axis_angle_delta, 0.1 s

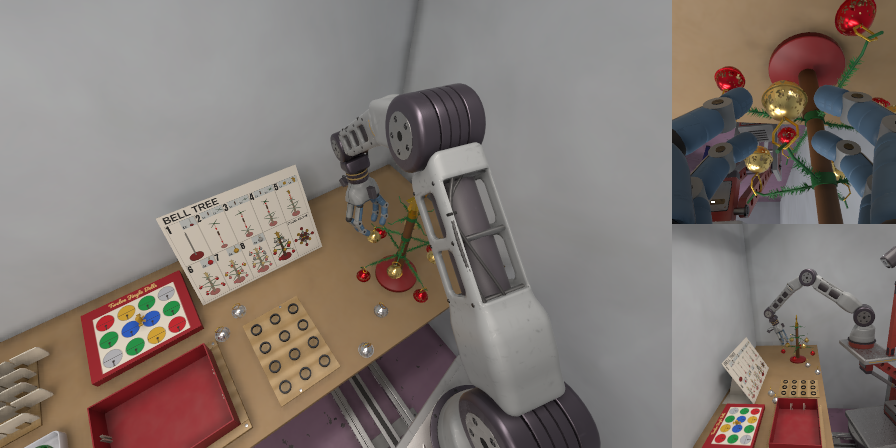R 693 -286 198, -39 4 -92, -12 -99 1, 42, tips 18 -29 147, 18 29 147, -18 29 147, -18 -29 147. Base. Camera 360 223 939, 43 -46 -78, -73 -68 0

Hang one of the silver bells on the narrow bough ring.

position: 3.5 1.8 0.6; rotation: -0.47 -0.34 0.81 10.5; gripper: 4.6; thumb: 0.0 -0.2 0.0; index: 0.0 0.2 0.0; middle: 0.0 0.2 0.0; ring: 0.0 -0.2 0.0
